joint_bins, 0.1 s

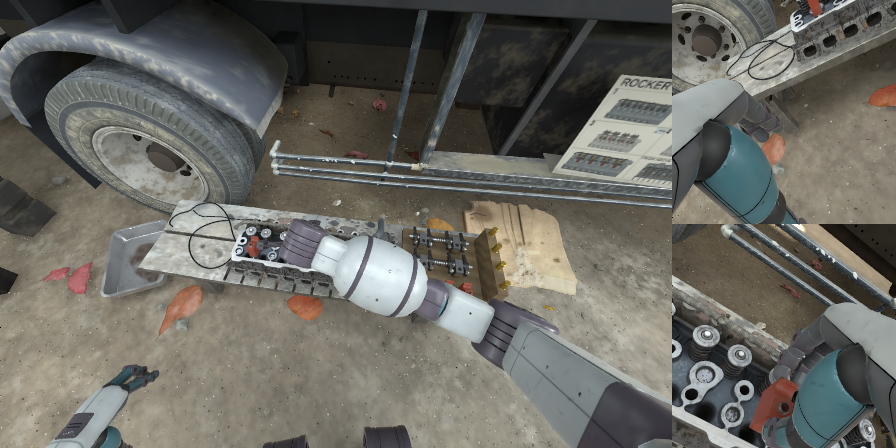R joints 64 21 -60 109 -2 -95 74, 649 20 510, 0 0 -100, 96 -27 0, 43, tips 22 26 153, 34 89 155, 9 89 154. L joints -28 31 25 135 30 -37 10, 282 423 493, 0 0 -100, -100 0 0, 119, tips 21 13 152, 30 -130 154, 6 -130 154. Torso joints 253. Base. Head -6 55. Camera 258 -7 1189, 57 -6 -82, -10 -100 0

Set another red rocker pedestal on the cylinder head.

131 121 126 121 126 128 129 60 128 128 128 128 128 128 128 128 128 128 128 128 128 128 128 128 255 128 128 128 128 128 128 128 128 128 127 128 128 128 128 128
